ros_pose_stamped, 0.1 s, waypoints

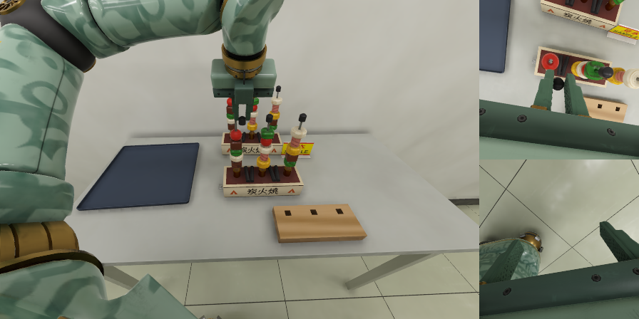R 368 -434 598, 0 0 -100, 0 -100 0, 110. L 494 213 1103, 34 20 -92, 51 -86 0, 16. Base. Head 30 42. Camera 183 42 1277, 64 37 -67, 50 -87 0
right_pose: {position: {x: 0.3682, y: -0.4338, z: 0.5977}, orientation: {x: 1.000, y: 0.001, z: 0.000, w: 0.000}}
right_gripper: {position: 0.1100}
left_pose: {position: {x: 0.4940, y: 0.2132, z: 1.1027}, orientation: {x: -0.945, y: -0.260, z: -0.193, w: 0.052}}
left_gripper: {position: 0.0164}
base: {forward: 0.0000, left: 0.0000, turn_left: 0.000}
head: {pan: 0.521, tilt: 0.732}

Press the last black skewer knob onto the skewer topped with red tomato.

right_pose: {position: {x: 0.3682, y: -0.4339, z: 0.5978}, orientation: {x: 1.000, y: 0.001, z: 0.000, w: 0.001}}
left_pose: {position: {x: 0.4928, y: 0.2314, z: 1.1140}, orientation: {x: -0.942, y: -0.268, z: -0.195, w: 0.058}}
left_gripper: {position: 0.0000}
base: {forward: 0.0001, left: 0.0000, turn_left: -0.001}
head: {pan: 0.518, tilt: 0.733}
